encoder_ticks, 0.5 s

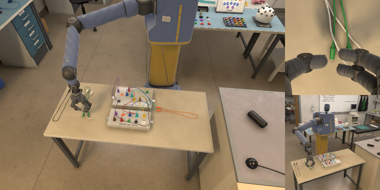R joints 75 70 -89 80 -70 -5 14, 746 -710 51, 11 0 -99, 8 100 1, 16, tips 0 -20 159, 15 19 160, -15 18 160. Torso joints 726. Base. Camera 1591 -226 1249, -64 -1 -77, -1 100 0
2903,2843,1040,2961,1247,1997,2210,16,0,-20,159,15,19,160,-15,18,160,726,0,0,2048

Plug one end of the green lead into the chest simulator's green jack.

2893,2843,1038,2965,1264,1986,2213,16,0,-20,159,15,19,160,-15,18,160,726,0,0,2048
